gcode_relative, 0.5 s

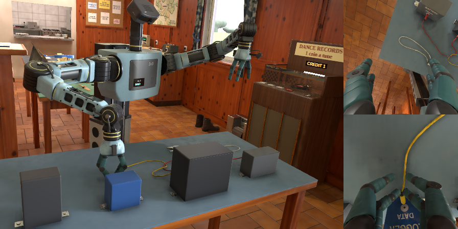R 369 -413 43, 10 -5 -99, 53 85 1, 19, tips 19 -18 131, 19 17 131, -19 11 130, -19 -8 129. L 487 277 359, 0 0 -100, 0 -100 0, 112, tips 19 66 131, 19 -66 131, -19 -66 131, -19 66 131. Base. Camera 1073 -1051 571, -56 77 -29, 79 61 9

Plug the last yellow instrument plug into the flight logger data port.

T1 G91 G1 X1.2 Y0.2 Z-1.2 A0.0 B-1.0 C0.3 S19.2
